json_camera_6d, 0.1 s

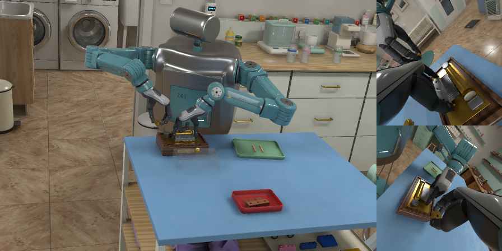R -116 -20 1918, -10 92 39, 99 12 -3, 19, tips 15 28 125, 24 61 125, 6 63 125. L -13 41 1979, -9 91 40, 96 -3 28, 51, tips 15 -4 125, 15 -95 127, 6 -45 63. Base. Camera 1680, 9 -92 -39
{"right": {"position": [-0.116, -0.020, 1.918], "rotation": [0.073, -0.383, 0.921, 0.993, 0.119, -0.030], "gripper": 0.019, "thumb": [0.015, 0.028, 0.125], "index": [0.024, 0.061, 0.125], "middle": [0.006, 0.063, 0.125]}, "left": {"position": [-0.013, 0.041, 1.979], "rotation": [-0.264, -0.407, 0.875, 0.960, -0.027, 0.277], "gripper": 0.051, "thumb": [0.015, -0.004, 0.125], "index": [0.015, -0.095, 0.127], "middle": [0.006, -0.045, 0.063]}, "base": [0.000, 0.000, 0.000]}

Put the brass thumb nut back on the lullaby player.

{"right": {"position": [-0.116, -0.020, 1.918], "rotation": [0.073, -0.383, 0.921, 0.993, 0.119, -0.029], "gripper": 0.004, "thumb": [0.015, 0.039, 0.122], "index": [0.023, 0.057, 0.124], "middle": [0.006, 0.057, 0.123]}, "left": {"position": [-0.013, 0.037, 1.977], "rotation": [-0.263, -0.406, 0.875, 0.961, -0.026, 0.276], "gripper": 0.052, "thumb": [0.015, -0.004, 0.125], "index": [0.015, -0.096, 0.127], "middle": [0.006, -0.045, 0.063]}, "base": [0.000, 0.000, 0.000]}
